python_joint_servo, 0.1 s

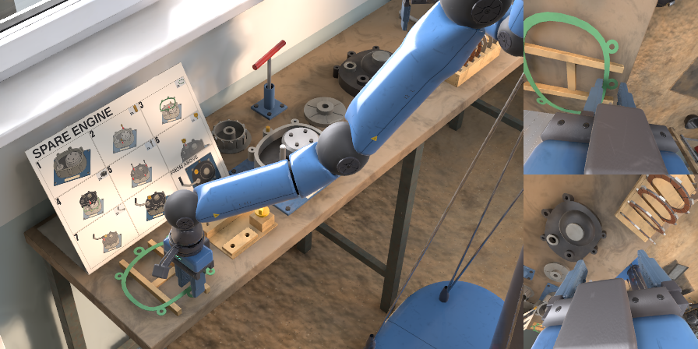R joints 21 6 103 0 -110 26, 441 -355 187, 0 0 -100, -74 -68 0, 94. L joints 46 26 49 0 -75 -140, 416 569 41, 0 0 -100, -100 6 0, 30. Torso joints 830. Base. Camera -382 1313 1402, 46 -56 -70, -78 -63 0
right.servo_j([0.369, 0.109, 1.805, 0.003, -1.917, 0.461])
right.gripper.move(0.094)
left.servo_j([0.810, 0.451, 0.852, -0.002, -1.303, -2.435])
left.gripper.move(0.030)
torso.move(0.830)
base.move(0.000, 0.000, 0.000)

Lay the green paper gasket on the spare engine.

left.servo_j([0.810, 0.461, 0.819, -0.002, -1.278, -2.435])
left.gripper.move(0.035)
